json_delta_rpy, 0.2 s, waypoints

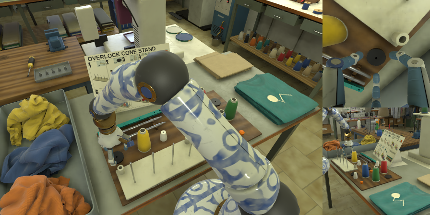R 503 222 54, -1 0 -100, -8 100 0, 70, tips 0 -43 147, 37 21 147, -37 21 146. Base. Camera 28 261 732, 63 -33 -70, -47 -88 -1

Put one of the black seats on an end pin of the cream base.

{"arm": {"position": {"x": 0.1, "y": 0.1, "z": -20.3}, "rotation": {"roll": 0.0, "pitch": -0.1, "yaw": 0.0}, "thumb": {"thumb_x": 0.0, "thumb_y": -0.3, "thumb_z": 0.0}, "index": {"index_x": 0.4, "index_y": 0.1, "index_z": 0.0}, "middle": {"middle_x": 0.1, "middle_y": 0.7, "middle_z": 0.6}}, "base": {"forward": 0.2, "left": 0.2, "turn_left": 0.0}}
